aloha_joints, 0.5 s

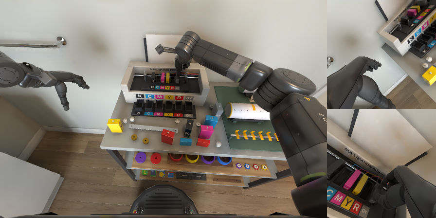R joints 84 19 -80 72 50 -74 59, 640 -73 152, 2 1 -100, 100 -7 2, 4, tips 15 33 124, 16 60 125, 7 43 75, -10 40 66, -21 39 60. L joints 42 74 -27 118 72 -74 22, 436 342 194, 1 0 -100, -97 25 -1, 96, tips 15 12 123, 21 -106 124, 4 -106 125, -13 -107 122, -28 -104 102. Torso joints 318. Base. Head 0 50. Camera 77 2 563, 63 0 -78, 0 -100 0
[0.731, 1.283, -0.468, 2.057, 1.255, -1.293, 0.376, 1.00, 0.015, 0.012, 0.123, 0.021, -0.106, 0.124, 0.004, -0.106, 0.125, -0.013, -0.107, 0.122, -0.028, -0.104, 0.102, 1.468, 0.327, -1.397, 1.249, 0.865, -1.283, 1.033, 0.04, 0.015, 0.033, 0.124, 0.016, 0.060, 0.125, 0.007, 0.043, 0.075, -0.010, 0.040, 0.066, -0.021, 0.039, 0.060, 0.318, 0.000, 0.000, 0.000, 0.001, 0.873]

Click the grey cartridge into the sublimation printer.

[0.742, 1.269, -0.473, 2.045, 1.251, -1.305, 0.369, 1.00, 0.015, 0.012, 0.123, 0.021, -0.106, 0.124, 0.004, -0.106, 0.125, -0.013, -0.107, 0.122, -0.028, -0.104, 0.102, 1.445, 0.320, -1.403, 1.229, 0.856, -1.262, 1.028, 0.00, 0.017, 0.051, 0.117, 0.019, 0.041, 0.118, 0.007, 0.044, 0.071, -0.010, 0.040, 0.062, -0.021, 0.039, 0.057, 0.317, 0.000, 0.000, 0.000, 0.001, 0.872]
